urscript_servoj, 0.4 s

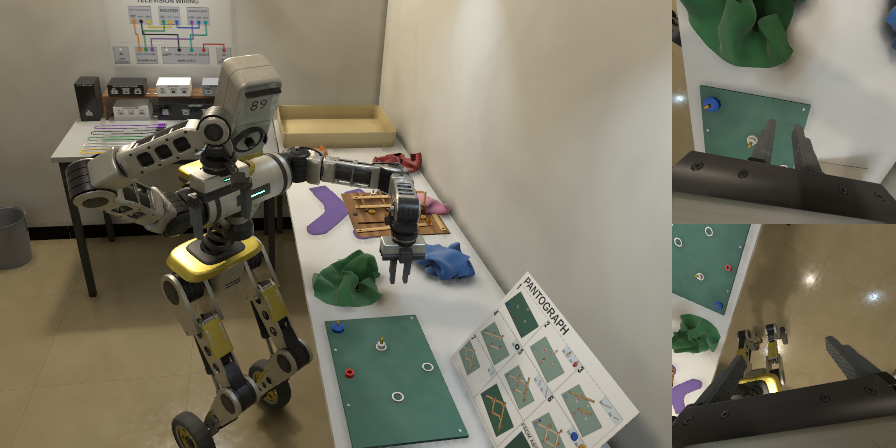R joints 158 49 -117 93 -46 115 -136, 331 -269 422, 0 0 -100, 0 -100 0, 110. L joints 87 35 -77 87 -93 101 10, 496 167 143, 0 0 -100, 66 75 0, 24. Torso joints 334. Base. Camera 1127 -853 999, -56 66 -51, 75 66 5
servoj([2.7585, 0.8555, -2.0401, 1.6268, -0.7975, 2.0048, -2.3793]) # right
rq_move(0) # right
servoj([1.5118, 0.6114, -1.3398, 1.5259, -1.6314, 1.7612, 0.1780]) # left
rq_move(200) # left
set_torso([0.334])
set_base([0.000, 0.000, 0.0000])

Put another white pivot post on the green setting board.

servoj([1.4789, 0.8654, -1.3013, 1.6972, -1.6064, 1.7795, 0.6603]) # left
set_base([0.000, 0.000, -0.0001])
